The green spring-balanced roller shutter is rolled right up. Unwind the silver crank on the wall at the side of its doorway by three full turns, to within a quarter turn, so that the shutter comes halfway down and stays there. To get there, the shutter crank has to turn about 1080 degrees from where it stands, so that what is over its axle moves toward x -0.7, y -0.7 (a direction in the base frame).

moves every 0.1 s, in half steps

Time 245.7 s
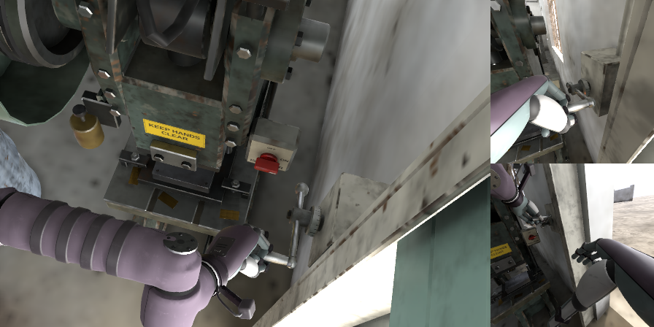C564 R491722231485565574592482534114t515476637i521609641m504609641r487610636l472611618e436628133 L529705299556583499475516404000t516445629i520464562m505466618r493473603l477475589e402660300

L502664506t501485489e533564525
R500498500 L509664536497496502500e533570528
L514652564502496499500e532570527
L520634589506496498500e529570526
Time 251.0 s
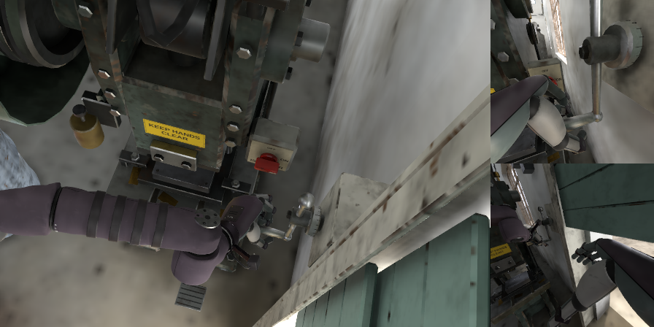C564 R491722231485565574592482534114t515476637i521609641m504609641r487610636l472611618e436628133 L537739330559581508477526406020t516492636i520466569m505449635r490463620l474463604e409677308

Lt498505502i499500497m499487505r499489508l500490507
Lt499500502i499500498m499488503r499488508l500490506
L498502497t500500502m499489502r499487507l500489506
R497500500 Li498502498m500489502r499487506l500489505
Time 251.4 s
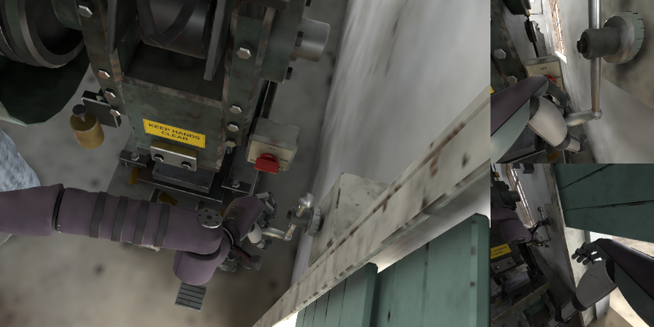C564 R491722231485565574592482534114t515476637i521609641m504609641r487610636l472611618e436628133 L537740330558581508477526406031t514495639i519465566m504434640r489447630l474449612e410678307

Li499503498m500489501r499486506l500489504
Li499503499m500489501r499486505l500488504
Li501502501m500489500r499486504l500488503
L492500496t501508501i502488555m500487500r499477501l499475506
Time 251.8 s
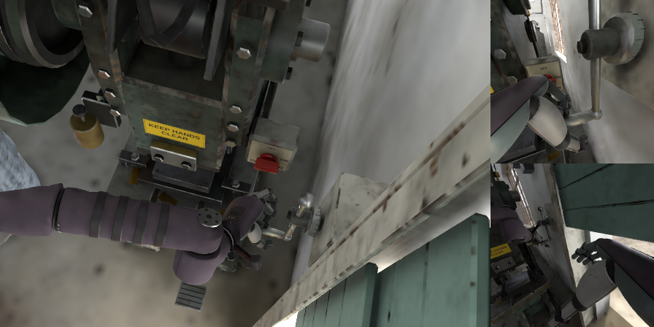C564 R491722231485565574592482534114t515476637i521609641m504609641r487610636l472611618e436628133 L537739330558581508477525406037t514496639i519468566m504420641r488429636l474434617e410678307

L480494492t501520501i501422572m500480500r500471501l498462504
L462488488i499402560m500483500l498468502
L440494489i498407527r500485499
L427466481t500503499i500483499
